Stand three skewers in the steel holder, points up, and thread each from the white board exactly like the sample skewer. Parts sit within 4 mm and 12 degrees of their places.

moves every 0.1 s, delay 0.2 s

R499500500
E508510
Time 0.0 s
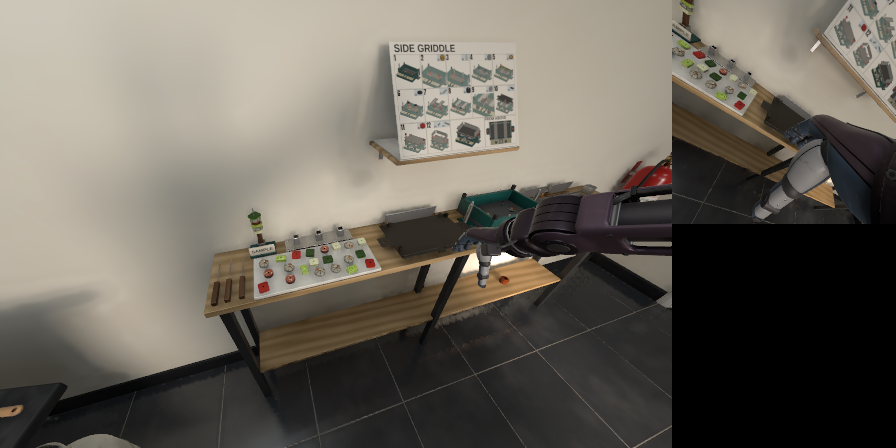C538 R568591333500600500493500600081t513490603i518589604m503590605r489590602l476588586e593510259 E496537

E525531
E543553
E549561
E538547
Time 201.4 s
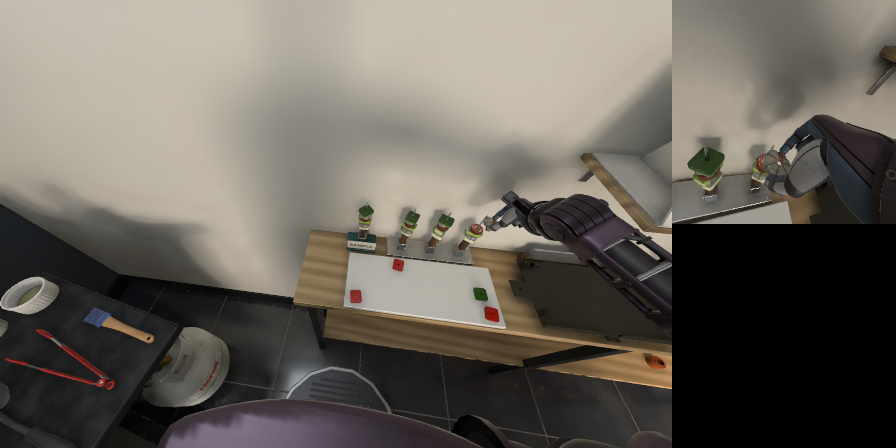C553 R595609337476594524567498574020t512517604i513560605m506538552r491535547l482536543e611573244 E508552

hold
hold
hold
hold
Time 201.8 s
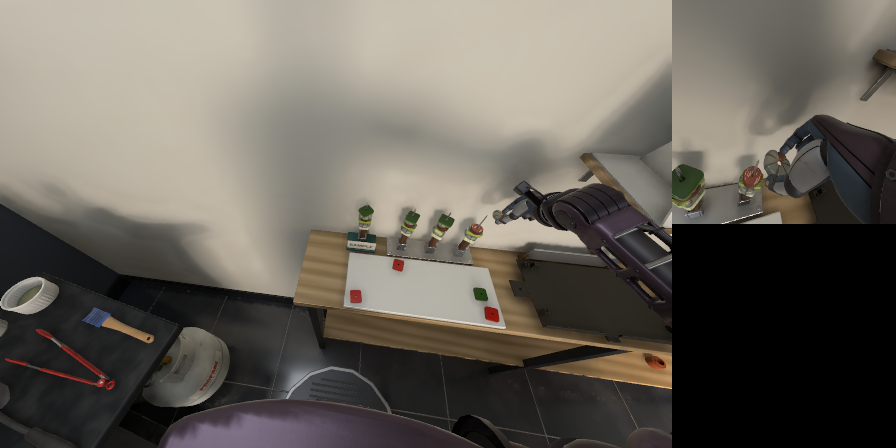C553 R600608339476594525568498573020t512517604i513560605m506538552r491535547l482536543e611573245 E508552

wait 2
R494500504
R490501509e497503511
R487502513
R488502512
R492504508
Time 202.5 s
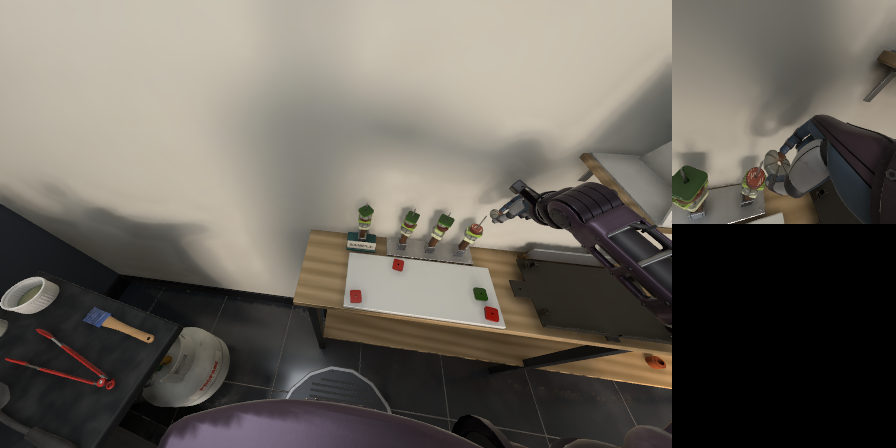C553 R598608341476594525568498573020t512517604i513560605m506538552r491535547l482536543e610574248 E508552

R496505502
R498508500
R499511499
R499517499
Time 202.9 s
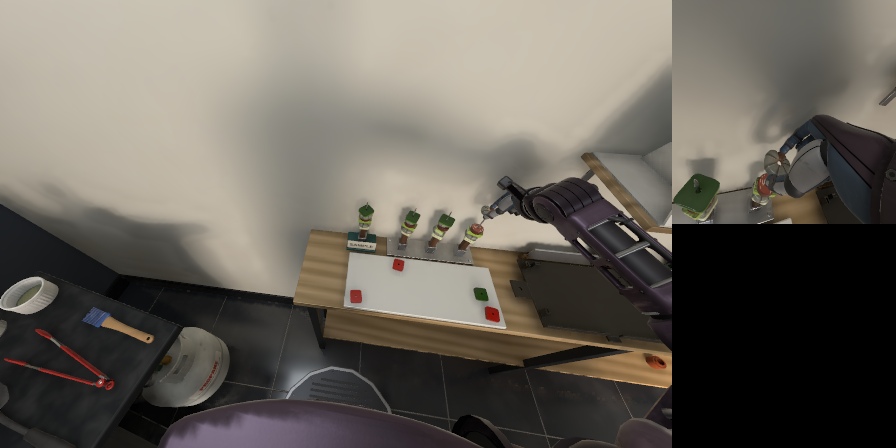C553 R595610344476594525568498573020t512517604i513560605m506538552r491535547l482536543e609576251 E508552

R499521499t502509499r500501500
R499523500
R499521500
R499517500
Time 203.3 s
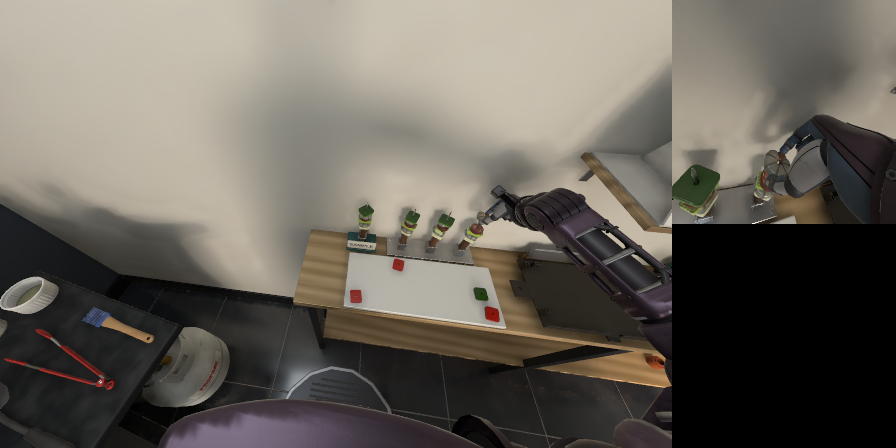C553 R595616344476594525568498573020t513517604i513560605m506538552r491535547l482536543e608578250 E508552

R499512499
hold
hold
hold
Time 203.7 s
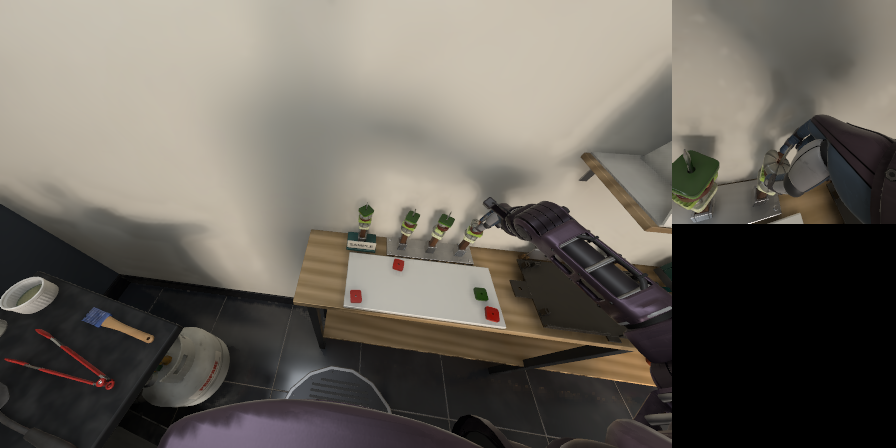C553 R595623344476594525568498573020t514517605i513560605m506538552r491536547l482536543e607581250 E508552

R499500500t500505499i500496499
Rt501500500i500499500
R499500500500499500500t500498500i500502500
R500500498t500496500i500504500
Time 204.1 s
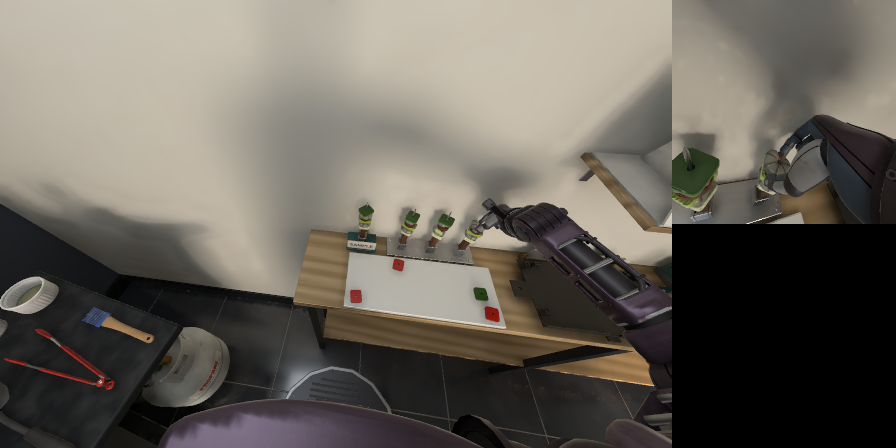C553 R595624344476594525568498573020t514517605i512561605m506538552r491536547l482536543e607581250 E508552

R506499492t499493500i500507500m500499502r500500501l500500501
R513499484t499498500i500502500m500499504
R517506473500496500500t499495500i500505500m500500505r500498505l500499503
R517515464500491500500m500500505r500499503l501498505
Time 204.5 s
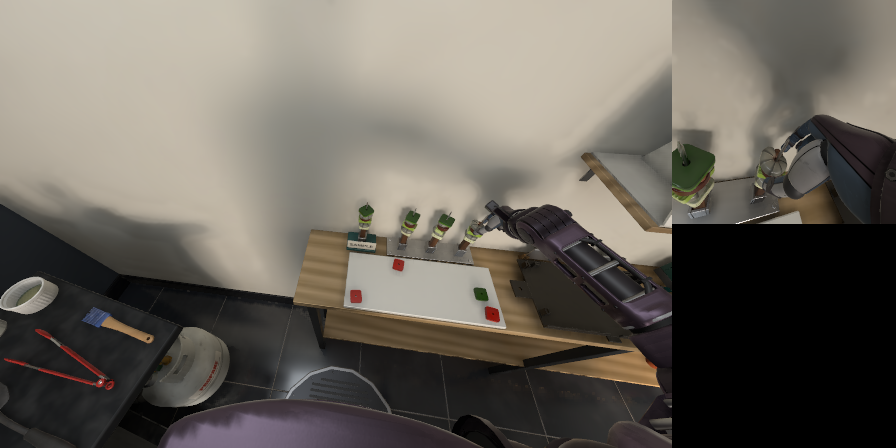C553 R597624342476594525568498573028t514512605i512566605m506538554r491536547l481536543e608580249 E508552

R512524461500487500500m500500505r500499505l500499503
R506530462500485500500m500499504r500499504l501498503
R503534462500484500500r500499504l501499503
R502533463500485500500m500500502r500500502
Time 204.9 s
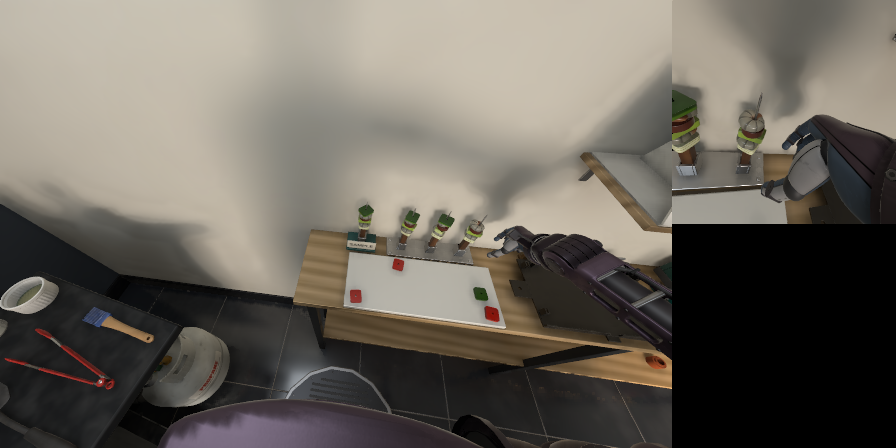C553 R603631329473594521558498582032t513508605i512569605m506537560r492534552l482534547e612574237 E508552

R502531464500485500500r500500501
R501529467500486500500
R501522475500490500500
R500513485500494500500
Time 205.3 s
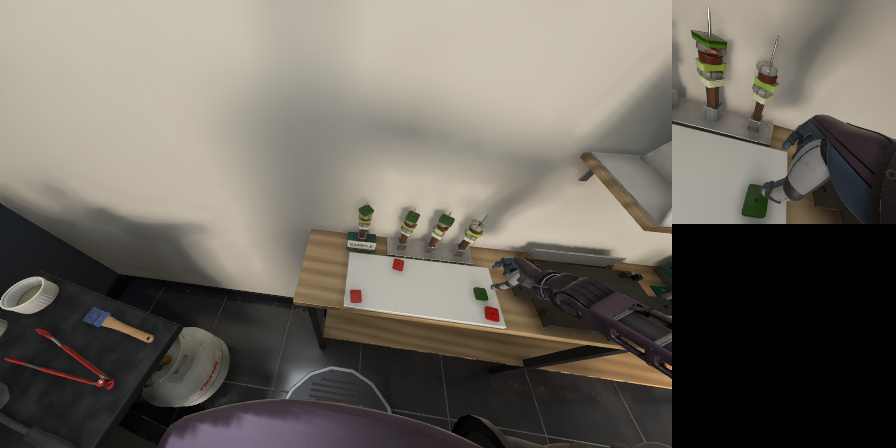C553 R604644314469594515539498592033t513508605i512569605m506537562r492534555l482533550e614568230 E508552

R499506493
hold
hold
hold
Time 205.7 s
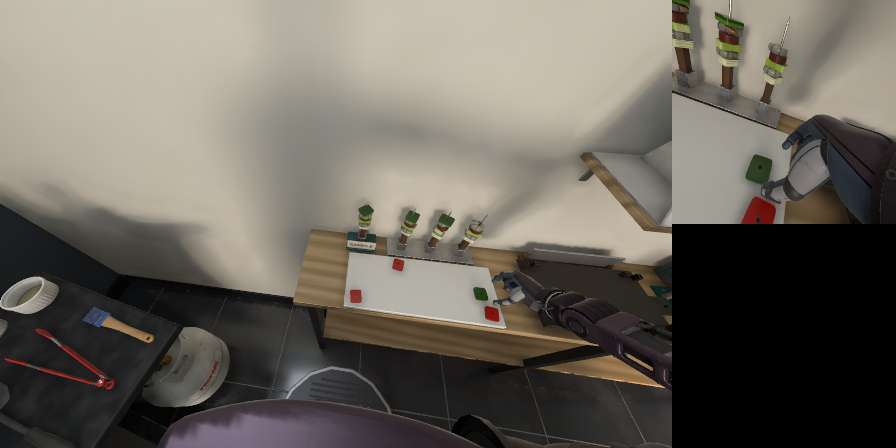C553 R605649308468594513532498595033t513508605i512569605m506537562r492534555l482533550e614567228 E508552

R498499500
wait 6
R497500499
hold
hold
hold
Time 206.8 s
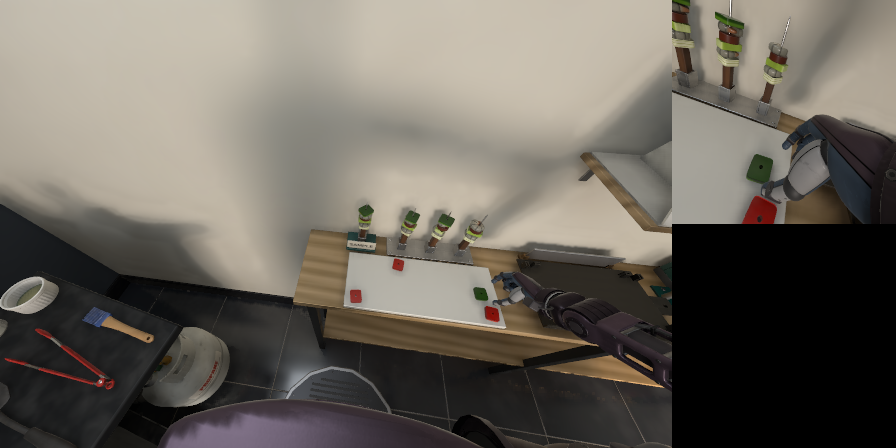C553 R604649308468594513532498595033t513508605i512569605m506537563r492534555l482533550e614567228 E508552

R494504503
R489509506
R487513506
R490514504
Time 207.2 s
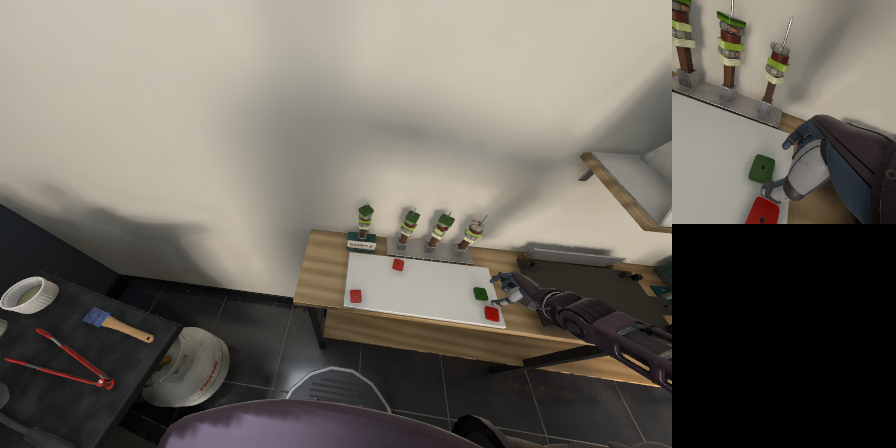C553 R603650309468594513532498595033t513508605i512569605m506537563r492534555l482533550e614568229 E508552

R494514502
R497512501t500504499i500495500
R498508499500499499500
R498502498t500505500i500495500
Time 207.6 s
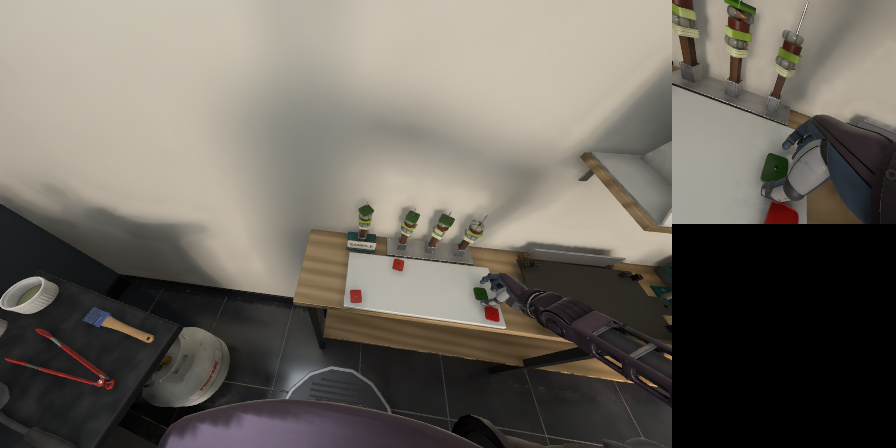C553 R600656310468594513532498595033t513508605i512569605m506537563r492534555l482533550e612574230 E508552

R498500498t499505500i500495500
R498500498t499504500i500495500
Rt499504500i500495500
Rt500504500i500495500
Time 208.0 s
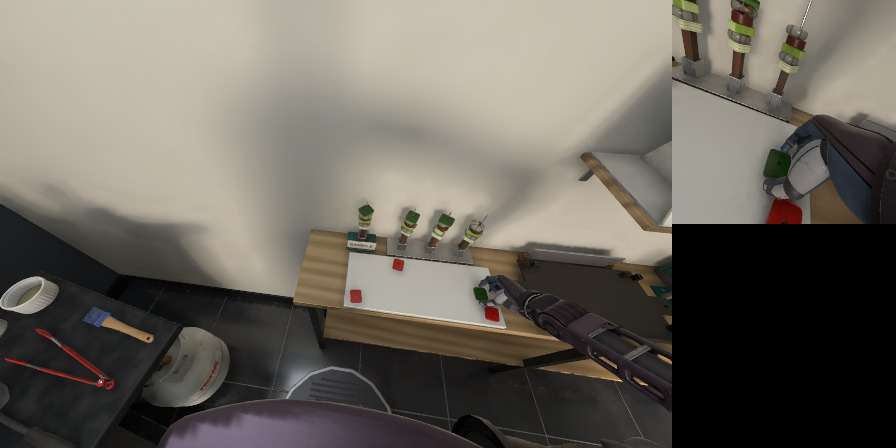C553 R600657310469594513531498595024t513513604i512563605m506537563r492534555l482533550e612576230 E508552

Ri501497500
Rt500508499i501493499m500500497r500500498l500500498
Rt500509498i501492498
Rt500511498i501491498r500500497
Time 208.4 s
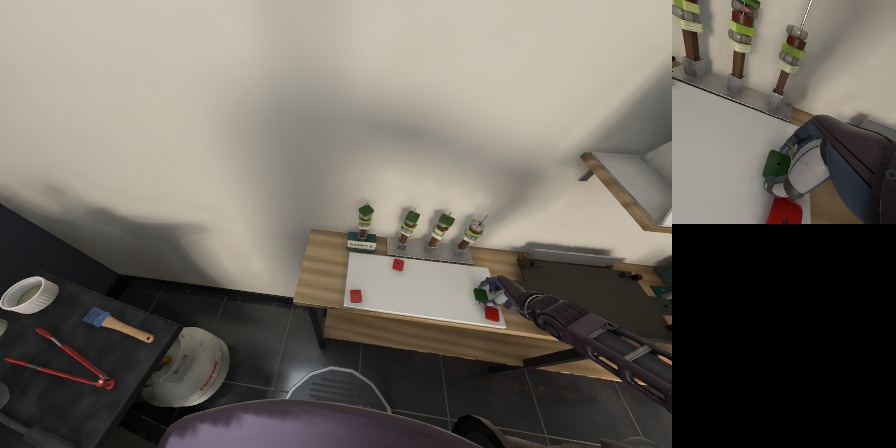C553 R600657310468594513531498595022t513514605i513560606m506537562r492534555l482533550e612576230 E508552

Rt500509499i501492499m500500497l501500498
Rt500506500i501496500r500500498
R499497500t500505500m500500497r500500498l500500498
R499486501i500496499r500501498l500501499
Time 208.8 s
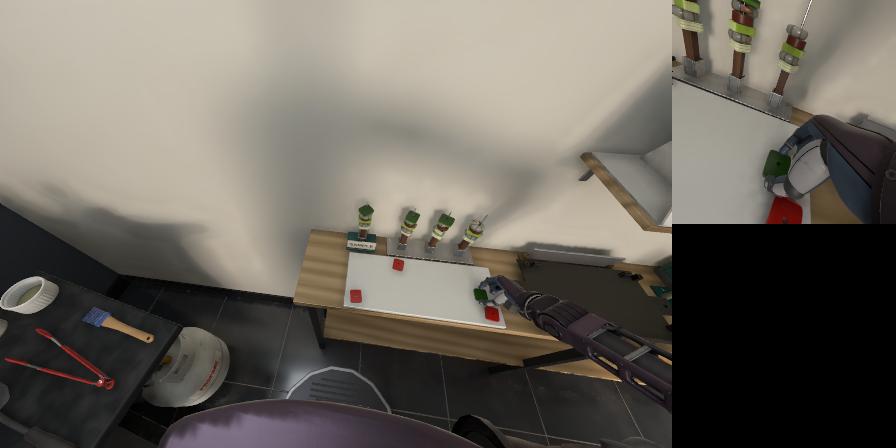C553 R600657310468594513531498595020t513515604i513559605m506537558r492534552l483533547e612576230 E508552

R499472503500501500500r500501499
R498458510500505500500
R497449518500510500500
R497446524500514500500
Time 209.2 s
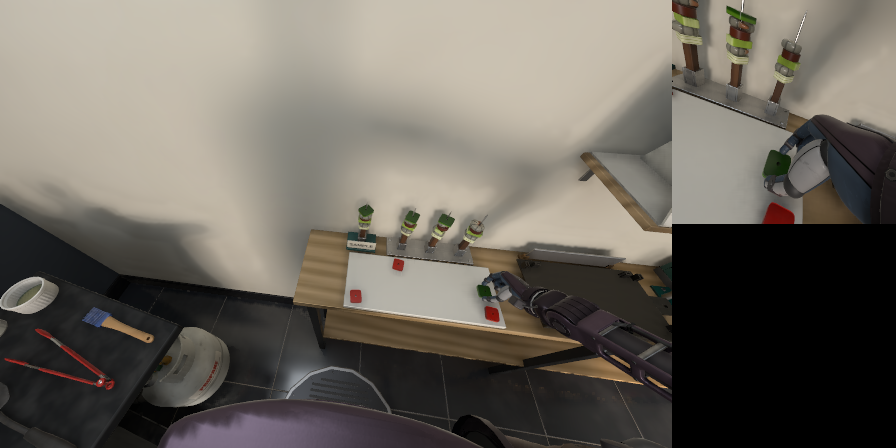C553 R600650310469594513532498595021t513515605i513560605m506537556r492534550l482534546e613572229 E508552

R498446527500515500500t500507499i501494499
R499448528500515500500i501493499r500501499l500500499e501494510
R498448529500515500500t500508498i501492498m500500499e499502516
R499452534501515500500t500509498i501491498m500500498r500501498l500500498e497511522
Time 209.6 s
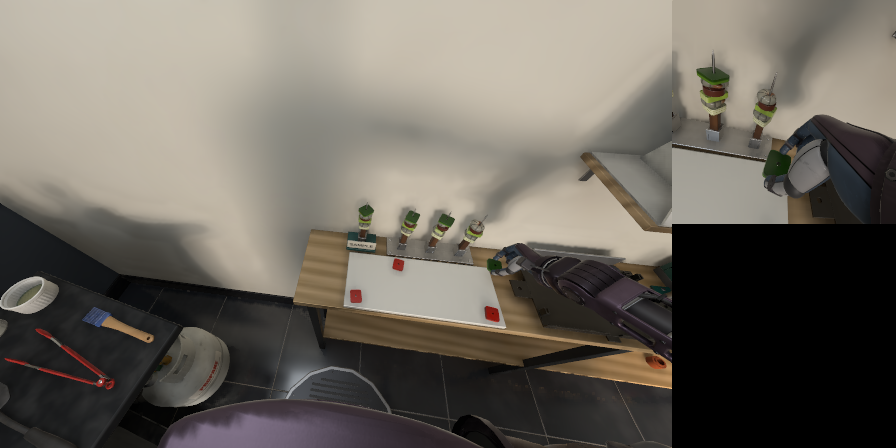C553 R600629320471594518549498587020t513516605i513560605m506537556r492534551l482534546e614566229 E508552

R499459537500513500500t500508499i501492499
R500471534500510500500t501509499i501492499r500501498l500501499
R499482527500507500500t501508499i501493499
R499491515t500505500i500495499r499500500
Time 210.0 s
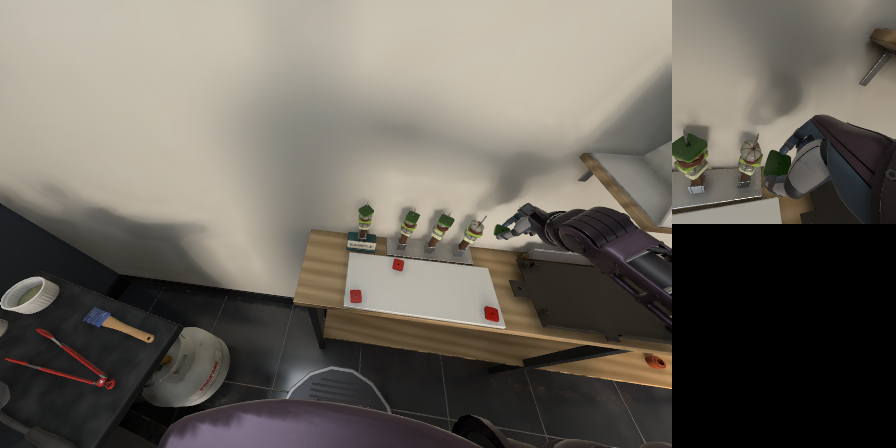C553 R600611334475594524565498576020t513516604i513559605m506537554r492536549l482534544e613570238 E508552

Rt500504500m500500501r500499501l500500501
Rm500500502r500499502l500499502
R499500499t500505499i501496499
hold
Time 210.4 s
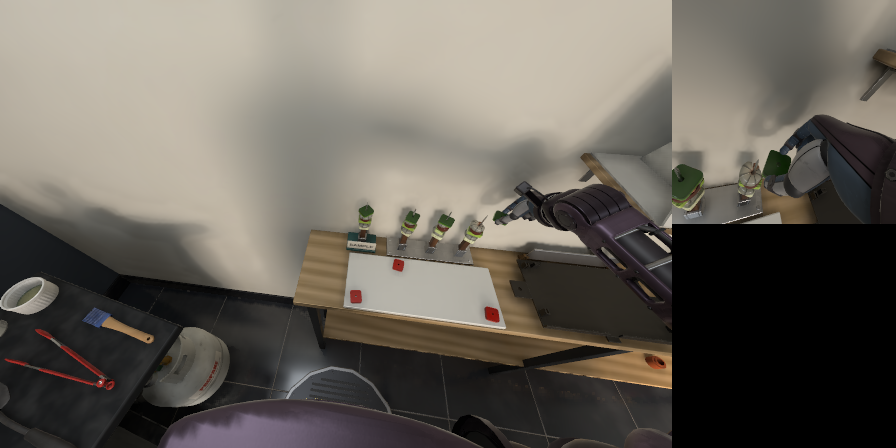C553 R600608339476594525568498573021t513515605i512559605m506537555r492535549l482535544e611574245 E508552

hold
hold
hold
hold
hold
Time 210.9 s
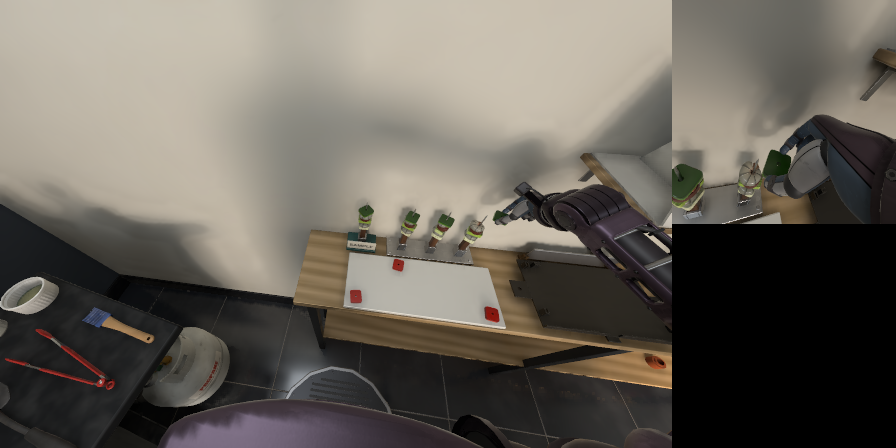C553 R600608339476594525568498573021t513515605i513560605m506537556r492535550l482534546e611574245 E508552

R500500499
hold
hold
R499499500
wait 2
R494500505
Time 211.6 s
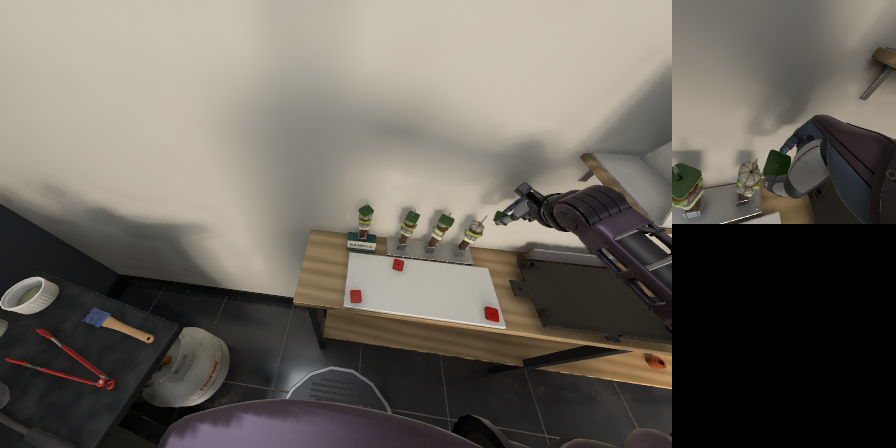C553 R600608339476594525568498573021t513515605i513560605m506537556r492535550l482534546e611574245 E508552

R490501510
R487502513
R488503512
R491504508
R496505503
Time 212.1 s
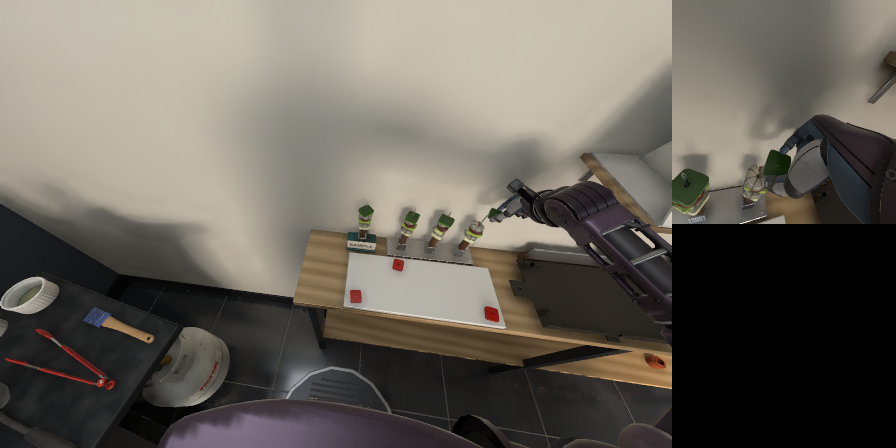C553 R597609342476594525568498573021t513515605i513560605m506537556r492535550l482534546e609576249 E508552

R499508499
R499511499
R499517499
R499522500
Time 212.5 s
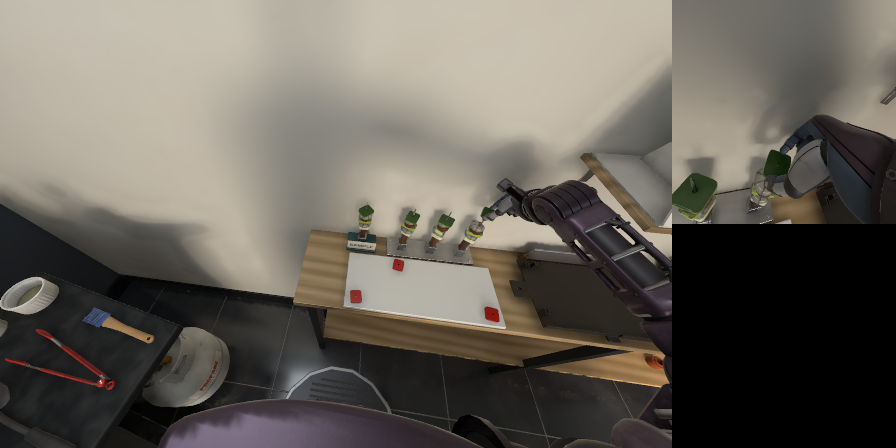C553 R596611345476594525568498573021t513515605i513560605m506537556r492535550l482534546e608578251 E508552

R499521499
R499515499
R499507499
R498502500
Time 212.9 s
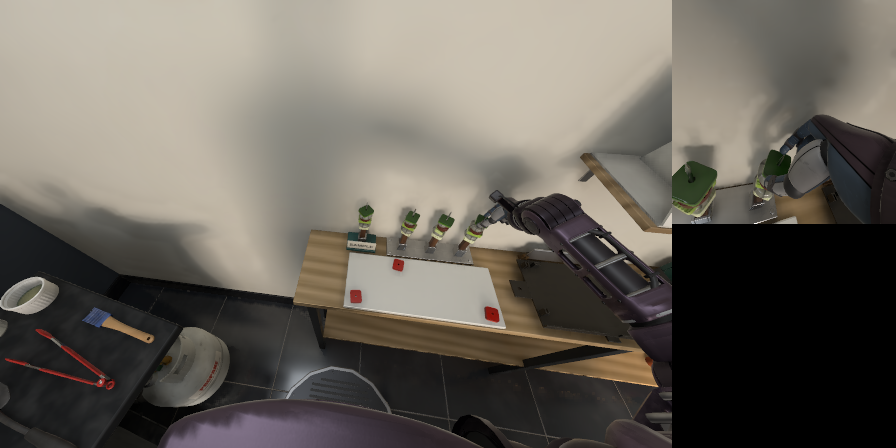C553 R596619344476594525568498573021t513515605i513560605m506537556r492535550l482534546e607581250 E508552

hold
R499500500
hold
Rt500502500i500498500
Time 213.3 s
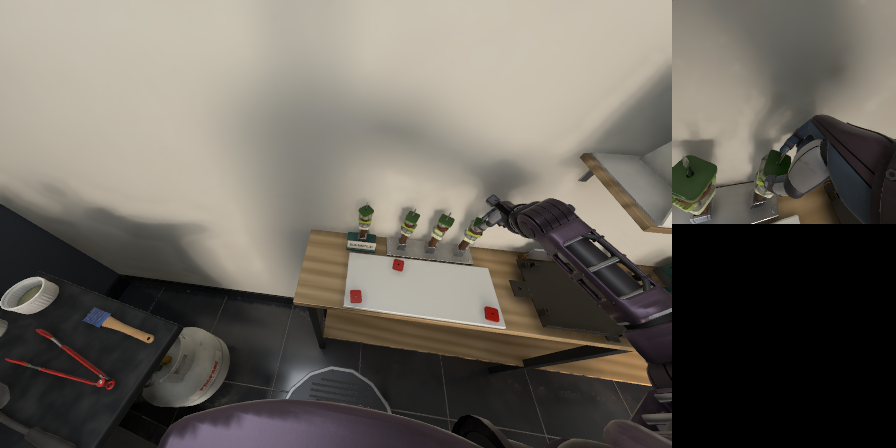C553 R596621345476594525568498573021t513516605i513560605m506537556r492535550l482534546e607582250 E508552

Rt499500500i500500501
Rt500498500i500502500
Rt500496500i500504500
R503499495t500493500i500508499m500500502r500500501l500500501
R511497485t500496500m500500504r500499503
R513494471t500492500i500510500m500500504r500499504l500500501
R506491457t500493500i500508500m500500504r500499504l500500501
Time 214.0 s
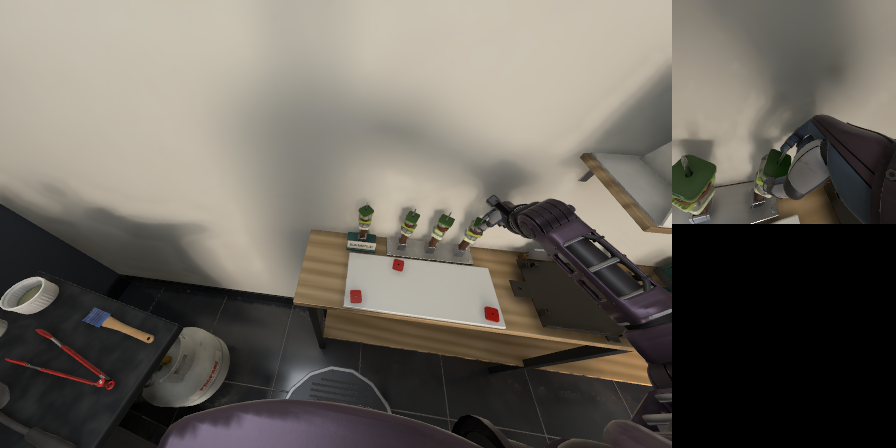C553 R596621344476594525568498573027t513512605i512565606m506537557r492535550l482534546e607582249 E508552

R495489449r500500502l500500501
R485488445500499500500r500500502l500500501
R480489448r500500501l501499503
R479490449
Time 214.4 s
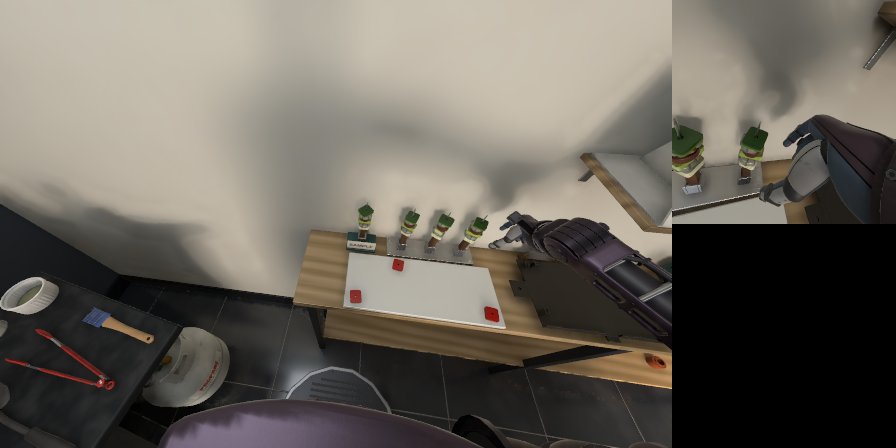C553 R599618329477594525568497573040t513504605i512575605m506537562r492534554l481534547e613571236 E508552

R482492457
R486493468
R492496482
R496499493
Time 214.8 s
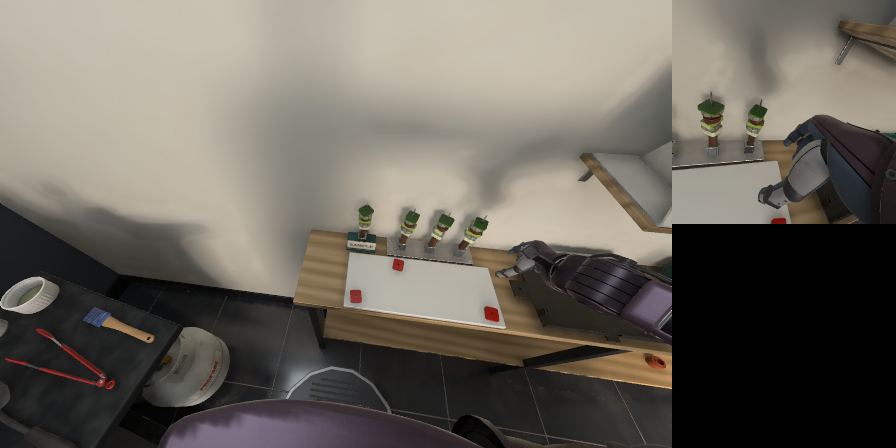C553 R592614309477594525568497574041t513502605i512576605m506537562r492534555l482533550e615550224 E508552

hold
hold
hold
hold
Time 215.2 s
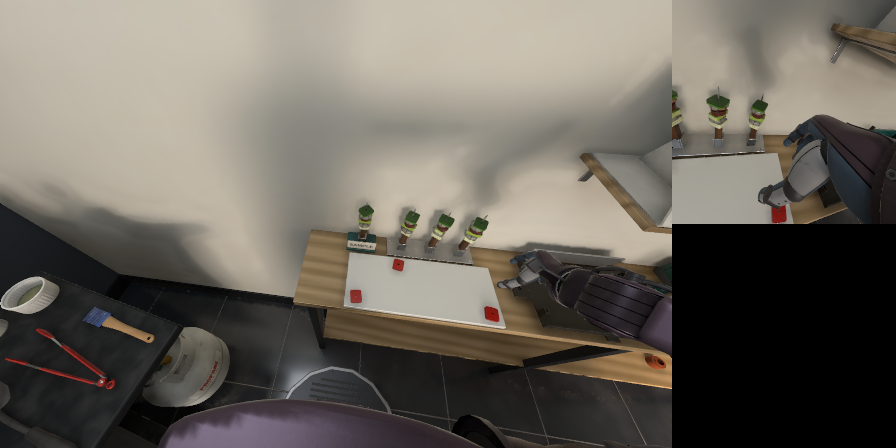C553 R590613304476594525568498574041t513502605i512576605m506537562r492534555l482533550e614545222 E508552

hold
hold
hold
hold
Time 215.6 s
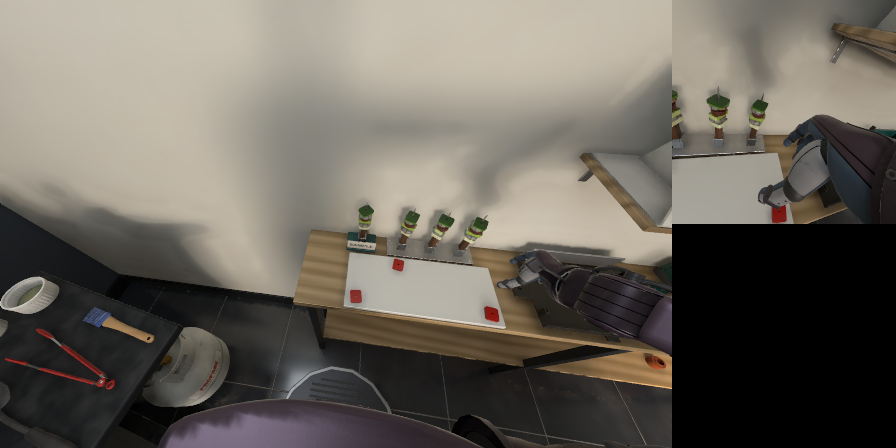C553 R590613304476594525568498574041t513502605i512576605m506537562r492534555l482533550e614545222 E508552

hold
hold
hold
hold
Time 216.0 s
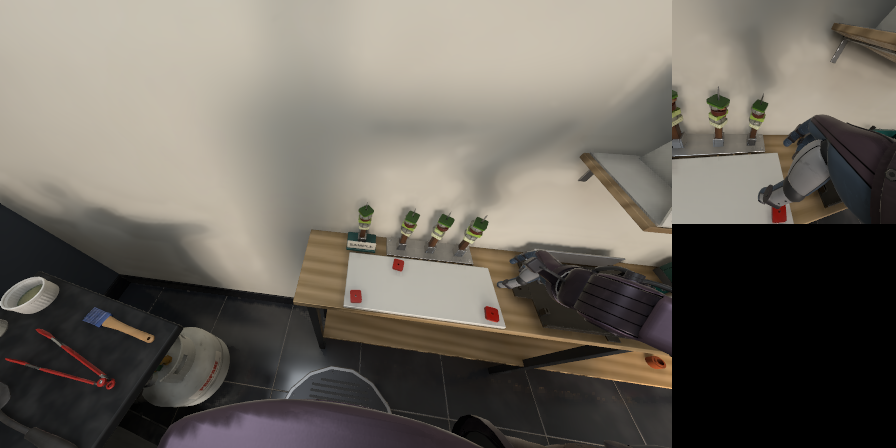C553 R590613304476594525568498574041t513502605i512576605m506537562r492534555l482533550e614545222 E508552

done
